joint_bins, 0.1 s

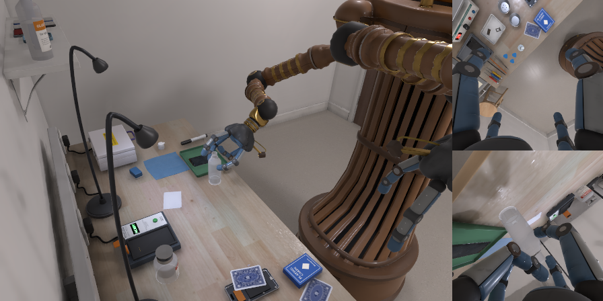R joints 63 60 -101 128 11 -73 64, 732 -188 841, 82 6 -56, 56 5 83, 21, tips 0 34 122, 32 0 177, 0 75 179, -30 0 176. L joints -23 109 80 96 -110 -98 14, 623 499 1109, 0 0 -100, 0 -100 0, 195, tips 0 110 179, 110 0 179, 0 -110 179, -110 0 179. Torso joints 198. Camera 1175 676 1552, -41 -72 -56, -87 49 1

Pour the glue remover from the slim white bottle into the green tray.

128 128 128 128 128 128 128 28 128 128 128 128 128 128 128 128 128 128 128 128 128 128 128 128 128 128 128 255 128 128 128 128 128 128 128 128 128 128 128 128 128
